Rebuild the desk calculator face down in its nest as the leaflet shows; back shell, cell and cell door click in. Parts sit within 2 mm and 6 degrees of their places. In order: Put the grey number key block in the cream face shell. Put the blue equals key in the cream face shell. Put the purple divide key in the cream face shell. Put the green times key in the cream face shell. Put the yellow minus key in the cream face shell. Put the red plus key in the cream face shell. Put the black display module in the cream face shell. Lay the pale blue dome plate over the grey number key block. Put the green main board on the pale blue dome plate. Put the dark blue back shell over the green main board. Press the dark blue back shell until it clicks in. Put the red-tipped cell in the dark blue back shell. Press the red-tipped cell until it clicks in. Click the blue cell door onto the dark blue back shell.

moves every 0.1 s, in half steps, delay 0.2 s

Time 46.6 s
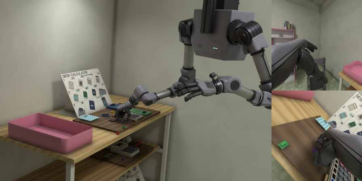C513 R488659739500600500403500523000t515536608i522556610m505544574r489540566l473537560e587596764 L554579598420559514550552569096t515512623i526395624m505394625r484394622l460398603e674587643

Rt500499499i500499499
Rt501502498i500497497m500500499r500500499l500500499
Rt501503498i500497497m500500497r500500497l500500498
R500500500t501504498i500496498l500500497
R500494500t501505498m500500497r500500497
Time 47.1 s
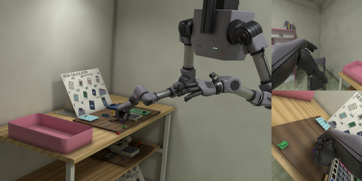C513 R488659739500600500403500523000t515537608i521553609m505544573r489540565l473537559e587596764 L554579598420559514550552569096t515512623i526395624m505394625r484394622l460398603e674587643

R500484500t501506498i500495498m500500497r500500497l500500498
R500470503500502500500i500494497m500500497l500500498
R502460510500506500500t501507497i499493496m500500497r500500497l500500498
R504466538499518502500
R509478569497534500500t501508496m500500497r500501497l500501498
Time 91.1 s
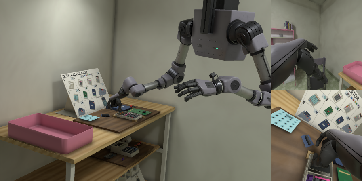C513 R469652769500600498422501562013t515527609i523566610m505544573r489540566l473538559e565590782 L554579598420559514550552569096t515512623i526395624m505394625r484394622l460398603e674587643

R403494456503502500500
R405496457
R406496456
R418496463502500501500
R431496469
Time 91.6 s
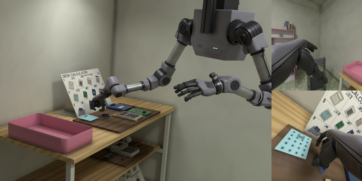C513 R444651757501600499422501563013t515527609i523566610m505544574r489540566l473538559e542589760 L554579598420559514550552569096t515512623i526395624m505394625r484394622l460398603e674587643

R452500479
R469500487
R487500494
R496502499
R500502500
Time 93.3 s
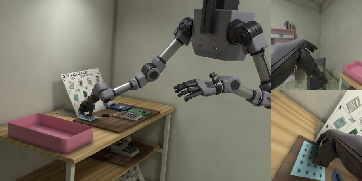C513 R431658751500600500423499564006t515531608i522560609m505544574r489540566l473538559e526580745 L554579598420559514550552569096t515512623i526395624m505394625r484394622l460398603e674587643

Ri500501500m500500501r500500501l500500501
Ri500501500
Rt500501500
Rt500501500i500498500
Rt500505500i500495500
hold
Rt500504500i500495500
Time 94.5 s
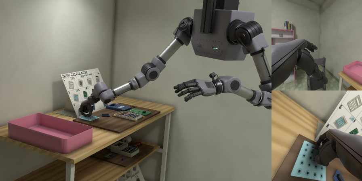C513 R431658751499600500423499564000t515538609i521552610m505543575r489540567l473537560e526580745 L554579598420559514550552569096t515512623i526395624m505394625r484394622l460398603e674587643

R510468504t503516491i499486489m500500497r500500497l500500497
R525460508m500500497r500500497
R557470517t503516491i499485489m500500497r500500497l500500498
R585488524m500500497r500500497l500500498
R605500528500500500500m500500497r500500497l500500498
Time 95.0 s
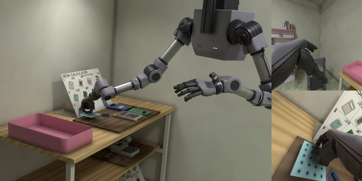C513 R434651752499600500423499564000t516538608i521552609m505544571r489540562l473538557e535586753 L554579598420559514550552569096t515512623i526395624m505394625r484394622l460398603e674587643

R609502531502500501500m500500497r500501497l500500498
R607500532502500501500
R607502532m500500497r500501498l500501498
R606502531500500500500
R607502532502500501500
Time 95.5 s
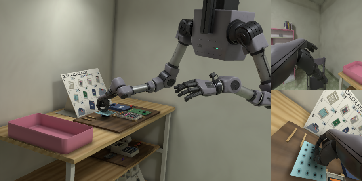C513 R461650760498600501423497564000t516539608i521552610m505544566r488541558l473538554e562593771 L554579598420559514550552569096t515512623i526395624m505394625r484394622l460398603e674587643

R607502532m500501498r500501499l500501498
R606504531
R593504527500500500500
R578508523
R549514514500500500500
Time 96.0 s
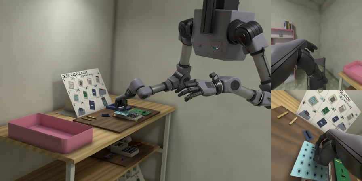C513 R489650768497600503423496564000t515539608i521552610m505545563r488542556l472539551e586589785 L554579598420559514550552569096t515512623i526395624m505394625r484394622l460398603e674587643

R522518506
R504514501
R500508500
R499504502
hold
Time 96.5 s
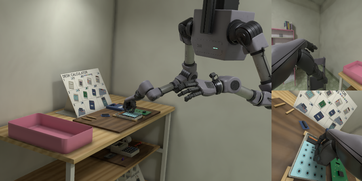C513 R498654770496600503423496564000t515539608i521552610m505545563r488542556l472539551e592588786 L554579598420559514550552569096t515512623i526395624m505394625r484394622l460398603e674587643

R500500500
hold
hold
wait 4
R497500503501500498500
R498502506503500497500
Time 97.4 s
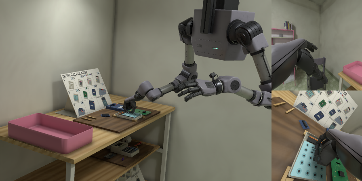C513 R498654770496600503423496564000t515539608i521552610m505545563r488542556l472539551e592588786 L554579598420559514550552569096t515512623i526395624m505394625r484394622l460398603e674587643

R496504505503500497500
R499506502
R501506498
R503504497497500500500
R501504498
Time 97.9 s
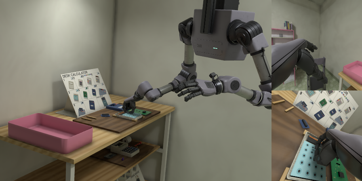C513 R497655771498600504423496563000t515539608i521552610m505545563r488542556l472539551e591588786 L554579598420559514550552569096t515512623i526395624m505394625r484394622l460398603e674587643

R500504500497500500500
R500504500497500500500
R499502502497500500500
hold
hold
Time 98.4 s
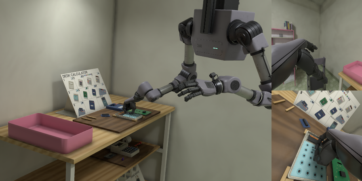C513 R497656771498600501423498564000t515539608i521552610m505545563r488542556l472539551e591588787 L554579598420559514550552569096t515512623i526395624m505394625r484394622l460398603e674587643

hold
Rt502512493i499488492l500501500
Rt501504498i500496498
R500498500t500499500i500501500l500499500
R500496500l500499500
R500490500t500499500
R503484500500498500500t500498500i500501500
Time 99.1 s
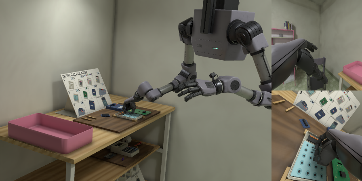C513 R497655771498600501423498564000t515538608i521552610m505545563r488542556l472539551e591588787 L554579598420559514550552569096t515512623i526395624m505394625r484394622l460398603e674587643

R511480502500488500500t500495500i501506500m500499505r500499504l500499504
R521478503498480499500t500492500i501509500m500498507r500498506l500499505
R529482504498472499500t500490501i501511500m500499508r500498506l500499506
R531484503500468497500t500492501i501509500m500500506r500499505l500500505
R527490502500474497500t500496500m500501504r500500504l500500503
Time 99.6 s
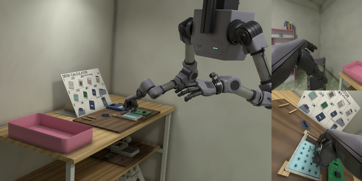C513 R501651771498600501415498553007t515530608i522561610m505543570r489540562l473538556e595583794 L554579598420559514550552569096t515512623i526395624m505394625r484394622l460398603e674587643

R517494502498484499500i500502500l500500502
Rm500500501
Rm500500501
hold
hold
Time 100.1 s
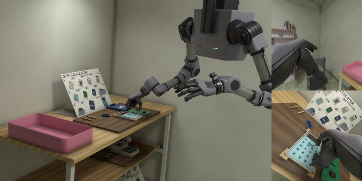C513 R505649772499600500409499541014t515526608i523567610m505544574r489540566l473538559e598579800 L554579598420559514550552569096t515512623i526395624m505394625r484394622l460398603e674587643

B500500499
B501500490
B501500473
B501500454
B501499442
B502499437
B502499442
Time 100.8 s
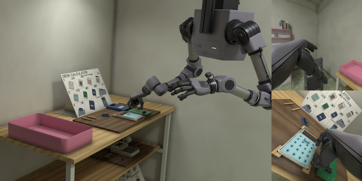C513 R511649782500600500413500550015t515526608i523567610m505544574r489540566l473538559e608579801 L543579604422559521557552564096t515512623i526395624m505394625r484394622l460398603e665587637

B501499454
B500500469
hold
hold
hold
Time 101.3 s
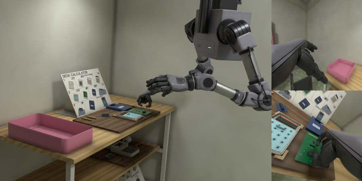C513 R525649798499600500423499563015t515526608i523567610m505544574r489540566l473538559e621579801 L526579617427559534566552554096t515512623i526395624m505394625r484394622l460398603e654587630

hold
hold
hold
R502506501
R501510503
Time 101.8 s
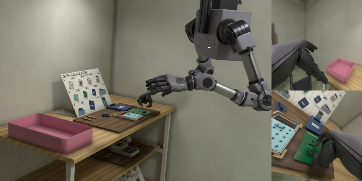C513 R524649798500600500422499563015t515526608i523567610m505544574r489540566l473538559e621579801 L527579617427559534566552554096t515512623i526395624m505394625r484394622l460398603e655587630

R501508503
R500504500
hold
hold
hold
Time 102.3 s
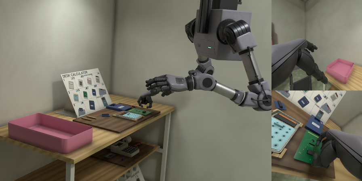C513 R525651798500600500422499563015t515526608i523567610m505544574r489540566l473538559e621579800 L527579617427559534566552554096t515512623i526395624m505394625r484394622l460398603e655587630

R499506497499500497500
R498514495
R499524493
R499532493
R500528496
R498520499
